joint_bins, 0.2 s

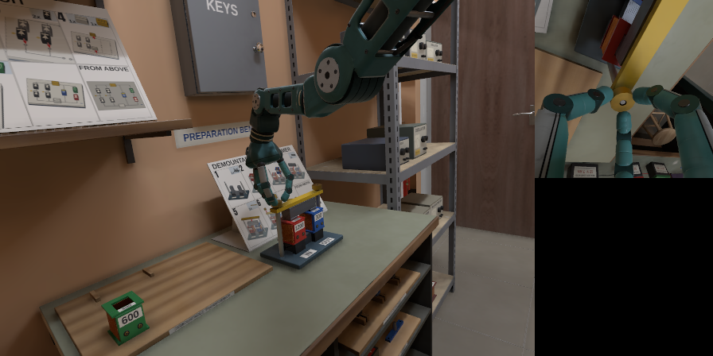R joints 22 47 46 7 -69 164, 592 -199 998, -25 3 -97, -96 12 25, 27, tips 0 -23 153, 18 10 152, -19 11 153. Torso joints 829. Base. Camera 126 383 1203, 63 -75 -20, -78 -62 -11

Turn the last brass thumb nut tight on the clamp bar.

131 121 142 153 120 77 53 128 126 128 129 129 128 126 129 128 128 128 128 128
